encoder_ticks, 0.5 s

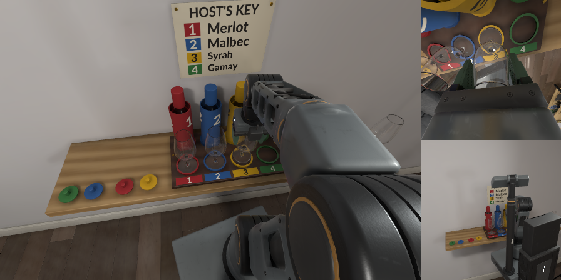R joints 21 -19 133 0 57 -4, 326 -100 148, 14 -5 -99, -29 -96 0, 64. Torso joints 369. Base. Camera 12 139 592, 59 -23 -77, -36 -93 0
2285,1836,3564,2054,2693,2002,64,369,0,0,2048

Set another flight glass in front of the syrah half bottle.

2286,1837,3577,2054,2674,2001,54,369,0,0,2048
